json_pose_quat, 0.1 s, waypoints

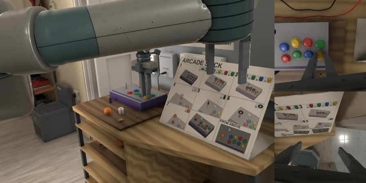R 677 -203 272, 0 0 -100, 0 -100 0, 128. L 636 294 78, 0 0 -100, 34 -94 0, 23. Base. Camera 125 -826 496, 37 88 -31, 91 -41 -8
{"right": {"position": [0.677, -0.203, 0.272], "rotation": [0.001, 1.000, 0.000, -0.001], "gripper": 0.128}, "left": {"position": [0.636, 0.294, 0.078], "rotation": [0.001, -0.985, -0.175, 0.002], "gripper": 0.023}, "base": [0.000, 0.000, 0.000]}

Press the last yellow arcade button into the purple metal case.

{"right": {"position": [0.676, -0.203, 0.272]}, "left": {"position": [0.636, 0.293, 0.073], "rotation": [0.002, -0.985, -0.175, 0.000], "gripper": 0.000}}
